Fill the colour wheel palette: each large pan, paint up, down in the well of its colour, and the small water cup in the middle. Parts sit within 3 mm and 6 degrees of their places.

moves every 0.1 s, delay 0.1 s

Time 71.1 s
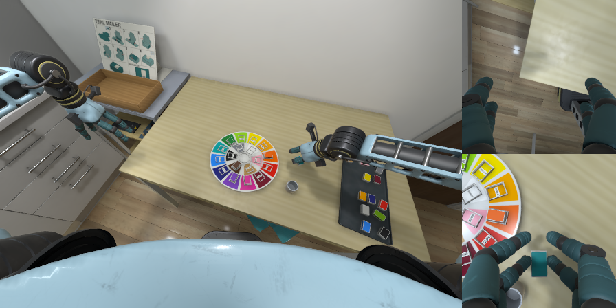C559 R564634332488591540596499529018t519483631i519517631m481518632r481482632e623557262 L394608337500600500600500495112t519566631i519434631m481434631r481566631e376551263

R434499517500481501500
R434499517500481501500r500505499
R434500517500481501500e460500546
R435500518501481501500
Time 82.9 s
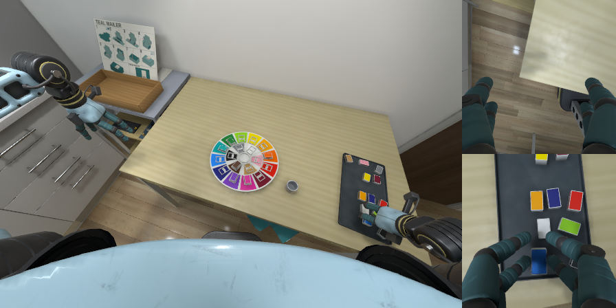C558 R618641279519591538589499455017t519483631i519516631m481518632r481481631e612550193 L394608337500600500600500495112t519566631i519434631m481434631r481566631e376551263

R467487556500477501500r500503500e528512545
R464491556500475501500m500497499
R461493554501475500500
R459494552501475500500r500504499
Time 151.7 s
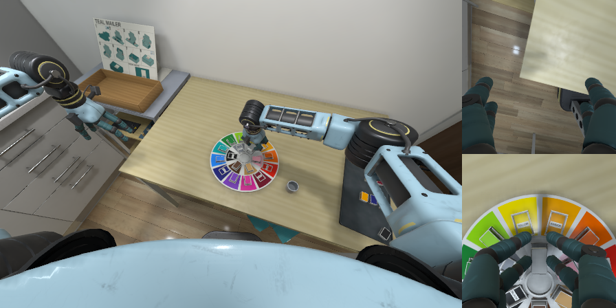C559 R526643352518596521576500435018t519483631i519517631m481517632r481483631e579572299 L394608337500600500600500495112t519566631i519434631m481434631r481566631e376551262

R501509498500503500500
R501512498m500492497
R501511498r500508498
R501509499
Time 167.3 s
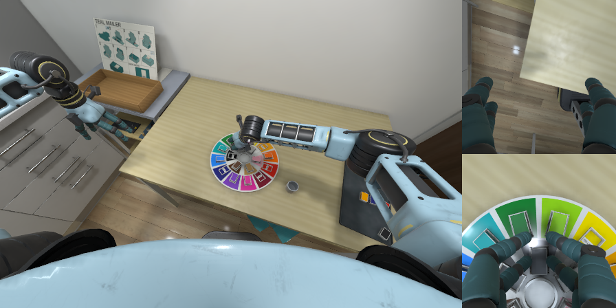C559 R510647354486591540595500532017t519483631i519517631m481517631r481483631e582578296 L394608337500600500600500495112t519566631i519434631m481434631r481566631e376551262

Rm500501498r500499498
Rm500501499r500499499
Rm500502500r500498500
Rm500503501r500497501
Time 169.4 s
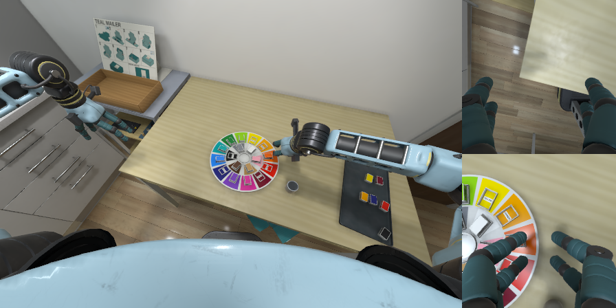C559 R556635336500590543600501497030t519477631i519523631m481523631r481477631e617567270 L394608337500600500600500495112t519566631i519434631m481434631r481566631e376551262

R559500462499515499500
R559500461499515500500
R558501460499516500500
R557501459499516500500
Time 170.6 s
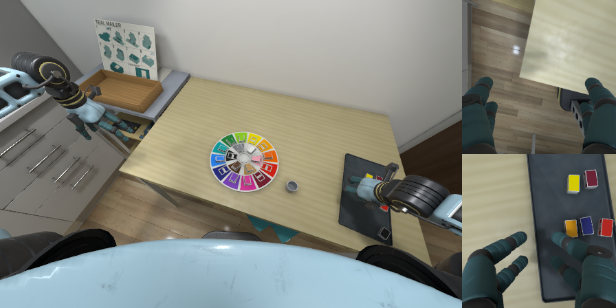C559 R611636296521591537586501448030t519477631i519523631m481523631r481477631e624546214 L394609337500600500600500495112t519566631i519434631m481434631r481566631e376551263

R544505447500516500500
R541508448500515499500
R536511452499514499500e484491477
R527514462499512500500
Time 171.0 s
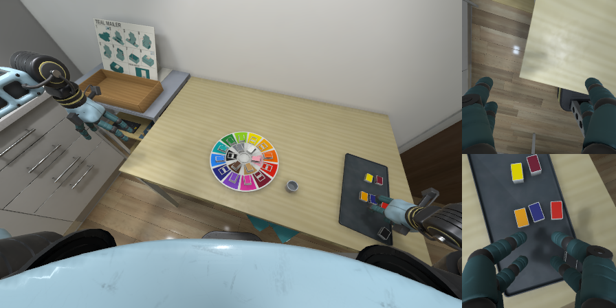C558 R628638277528591532573501432030t519477631i519523631m481523631r481477631e616538202 L394608337500600500600500495112t519566631i519434631m481434631r481566631e376551263

R518516474499510500500
R510515485500506500500
hold
hold
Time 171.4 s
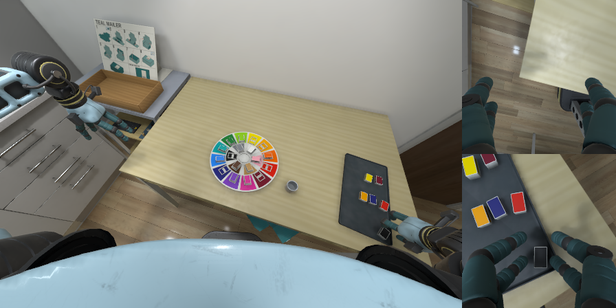C558 R636643267532591527564500424030t519477631i519523631m481523631r481477631e614539198 L394609337500600500600500495112t519566631i519434631m481434631r481566631e376551263

hold
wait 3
R499500500
hold
hold
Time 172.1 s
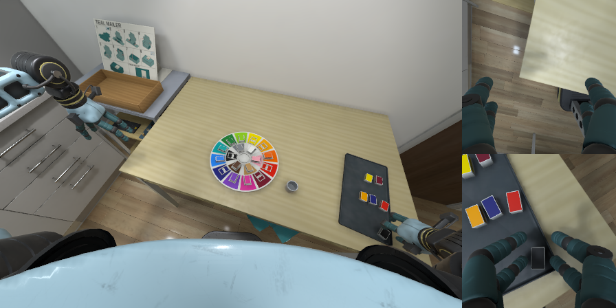C558 R636644266532591527564500423030t519477631i519523631m481523631r481477631e614539198 L394609337500600500600500495112t519566631i519434631m481434631r481566631e376551263

hold
R499505499
R499509499
R499511499500501500500
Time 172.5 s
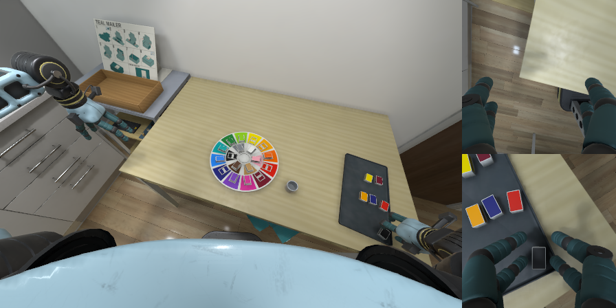C558 R636645266532591527564500423030t519477631i519523631m481523631r481477631e614540198 L394609337500600500600500495112t519566631i519434631m481434631r481566631e376551263

R500510499
R499508499
R499505500
hold
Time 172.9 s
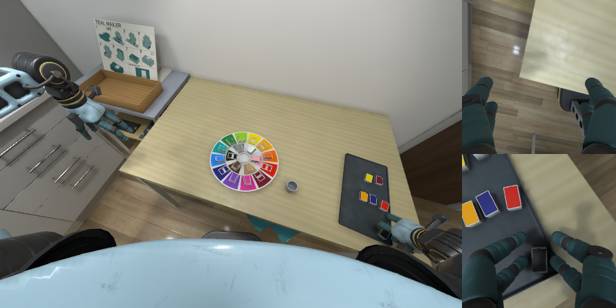C558 R636648266532591527563500423030t519477631i519523631m481523631r481477631e616542199 L394608337500600500600500495112t519566631i519434631m481434631r481566631e376551263

R499501501
R497499503
R496499505
R494498506
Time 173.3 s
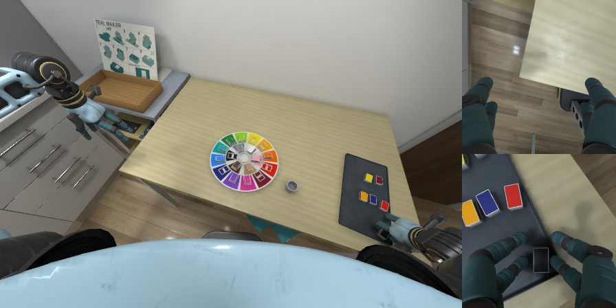C558 R635649267533591527563500423030t519477631i519523631m481523631r481477631e616543200 L394609337500600500600500495112t519566631i519434631m481434631r481566631e376551263

R494499506
R497499502
R501499498
R503499496
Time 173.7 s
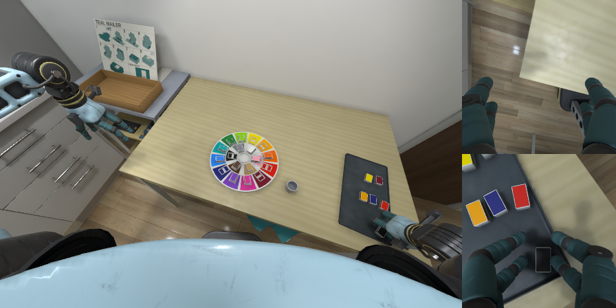C559 R633648269532591527563500423030t519477631i519523631m481523631r481477631e617544200 L394609337500600500600500495112t519566631i519434631m481434631r481566631e376551263

hold
R501500498
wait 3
R500502499
R501504499
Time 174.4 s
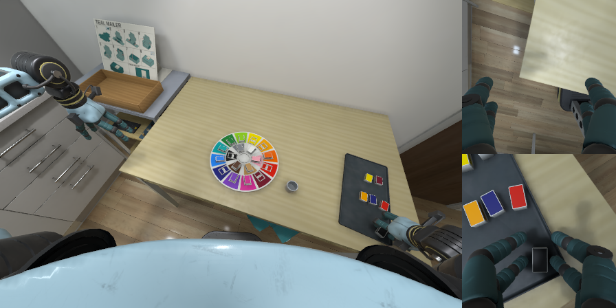C558 R634648268532591527563500423030t519477631i519523631m481523631r481477631e616543200 L394609337500600500600500495112t519566631i519434631m481434631r481566631e376551263

R501505499
hold
hold
hold
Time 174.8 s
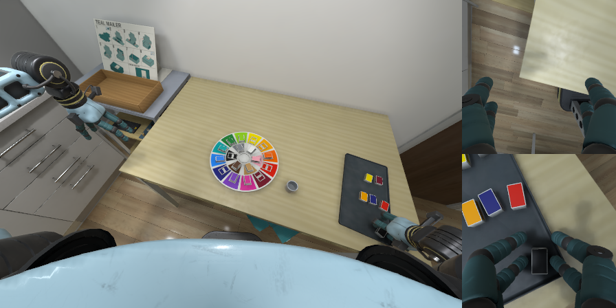C558 R634650268532591527563500423030t519477631i519523631m481523631r481477631e617544201 L394609337500600500600500495112t519566631i519434631m481434631r481566631e376551263

R500500499t500505500i500496500m500496500r500505500
hold
Rt500505500i500496500m500495500r500505500
R500500499t500501500i500500501m500499500r500501500
Rt500505498i500492498m500492498r500509497
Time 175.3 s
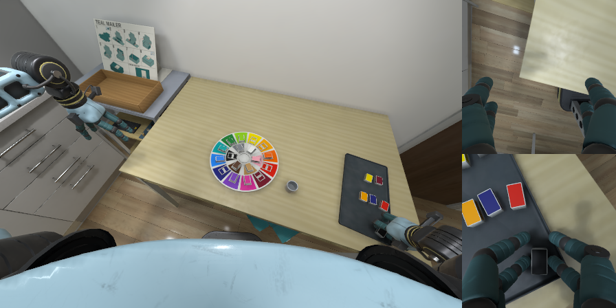C558 R634650268532591527563500423021t519483631i519519631m481519631r481481631e617544201 L394609337500600500600500495112t519566631i519434631m481434631r481566631e376551263

Rt500510496i500484494m500484494r500517493
Rt500512495i500481492m500480492r500520492
Rt500496502i500504502m500499501r500500501
R500499499r500499501
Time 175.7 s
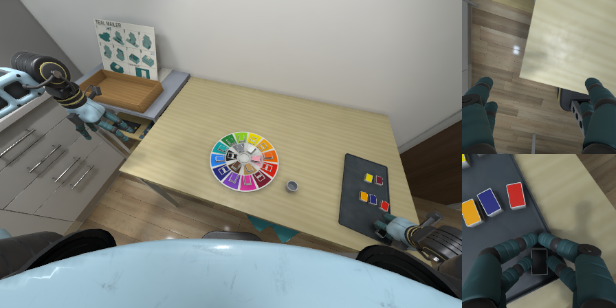C558 R634650268532591527563500423000t519492627i519506626m481517631r481484630e617544201 L394609337500600500600500495112t519566631i519434631m481434631r481566631e376551263

R500492499
R499484501500501500500
R496475511500502500500m500498499
R490471522500503500500
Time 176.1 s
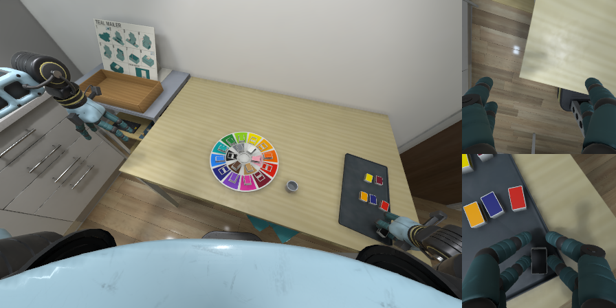C558 R634647268533591527563500422017t519484631i519516631m481518632r481482632e616543200 L394608337500600500600500495112t519566631i519434631m481434631r481566631e376551263

R484473537500505500500m500497499r500502500
R478479548500507500500e518519527
R473485556500509500500m500497499
R470489557500510500500r500503499
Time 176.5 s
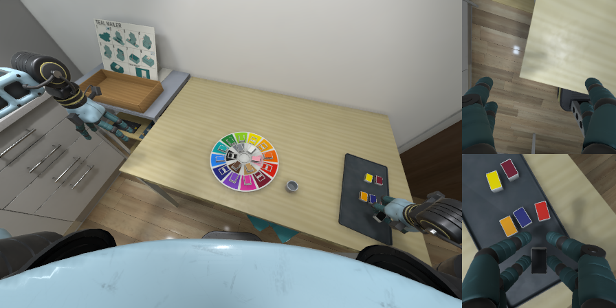C558 R629638281534591524558500418017t519483631i519517631m481518632r481481632e619543204 L394609337500600500600500495112t519566631i519434631m481434631r481566631e376551263

R467491557500510499500
R465493555500510499500m500497499
R462495553501510500500r500504499
R459496551501510500500r500504498
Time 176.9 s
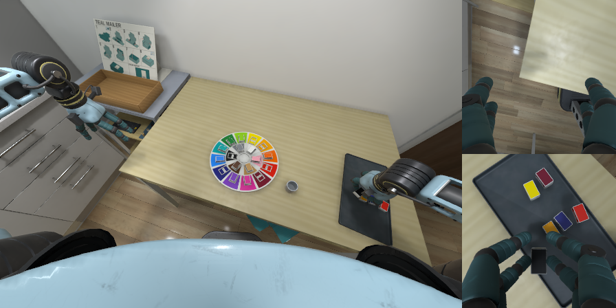C559 R618636300537591519547499412017t519483631i519517631m481518631r481482632e627552224 L394609337500600500600500495112t519566631i519434631m481434631r481566631e376551263

R456497549501510500500
R453497547500510500500
R451498544500509500500
R449498541500509500500m500496498r500504499e476512570
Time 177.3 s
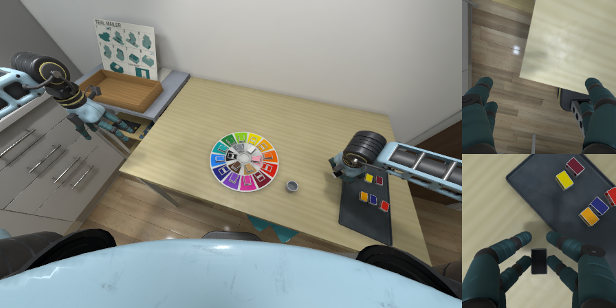C559 R603635317539591515536499407017t519483631i519517631m481518631r481482631e627559248 L394609337500600500600500495112t519566631i519434631m481434631r481566631e376551263

R446498538501509500500
R444498535501510500500
R442499532501510500500m500496499
R440500529501510500500r500505499
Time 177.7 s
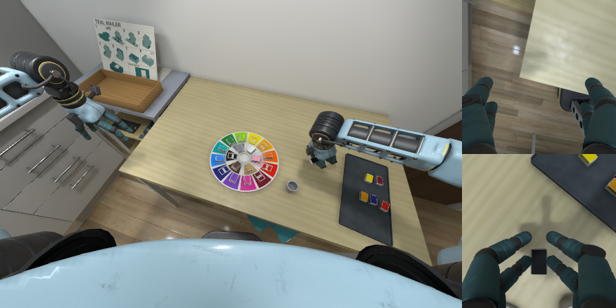C559 R585634330541591510525499403017t519483631i519517631m481518631r481482631e618563271 L394608337500600500600500495112t519566631i519434631m481434631r481566631e376551262

R439500525501510501500
R437500521501509501500m500495499
R437500518500509501500
R436501515500509500500
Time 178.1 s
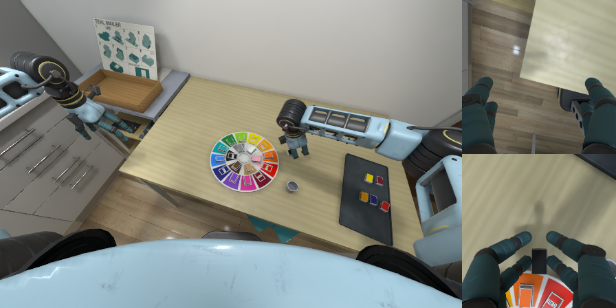C559 R567634338542591506515500401017t519483631i519517631m481518631r481483631e602567288 L394608337500600500600500495112t519566631i519434631m481434631r481566631e376551262

R435501512501510500500
R434502508501510500500
R434502504501510501500
R434503501501510501500m500494499r500505498
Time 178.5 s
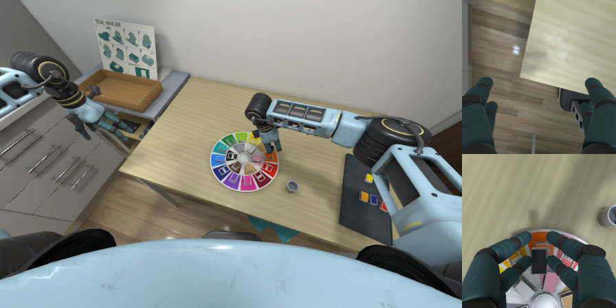C559 R542635342543590500502499400017t519483631i519517631m481518631r481482631e583571298 L394608336500600500600500495112t519566631i519434631m481434631r481566631e376551262

R434505499501510501500r500506498
R435507497501509500500
R440509494501509500500m500494498
R448511493501508501500
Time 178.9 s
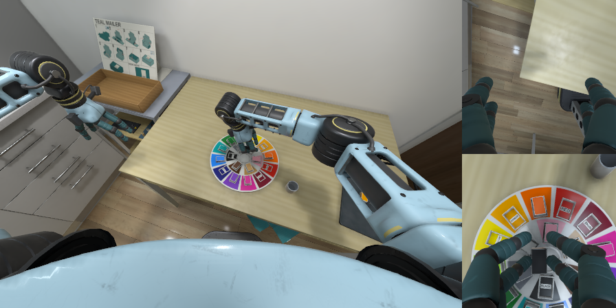C559 R519637342543590495490499401017t519483631i519517631m481518632r481483631e560573302 L394608336500600500600500495112t519566631i519434631m481434631r481566631e376551262

R463514494501507501500
R477515495501505501500
R489511497
hold
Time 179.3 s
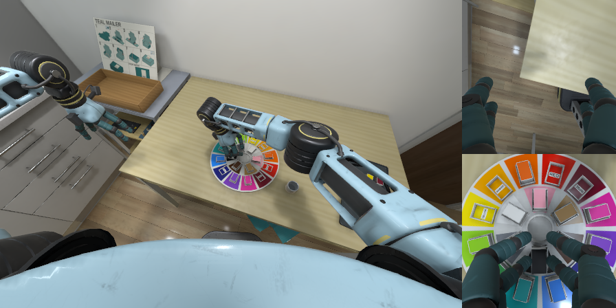C559 R506642341542590492482499402017t519483631i519517631m481517631r481483631e544575299 L395608337500600500600500495112t519566631i519434631m481434631r481566631e376551262

hold
hold
R502499499500500500500
Rm500494497
R502502499
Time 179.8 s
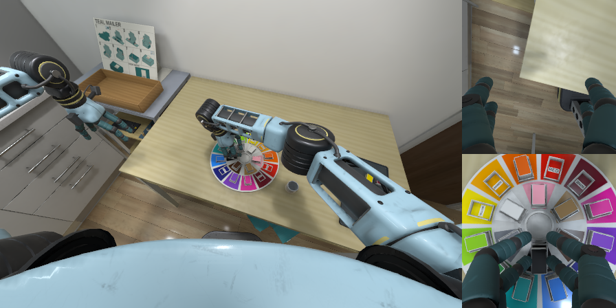C559 R505643341542591492481500402017t519483631i519517631m481517631r481483631e542575299 L395608337500600500600500495112t519566631i519434631m481434631r481566631e376551262

R503507498r500507498
R503511498m500493498
R502512498
R501510498
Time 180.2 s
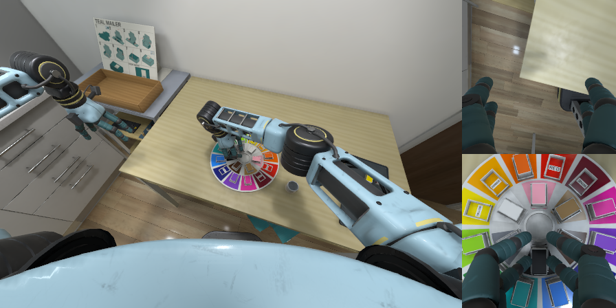C559 R506645341542590492481500402017t519483631i519517631m481517631r481483631e541576298 L395608337500600500600500495112t519566631i519434631m481434631r481566631e376551262

R501507498
hold
R501501499
hold
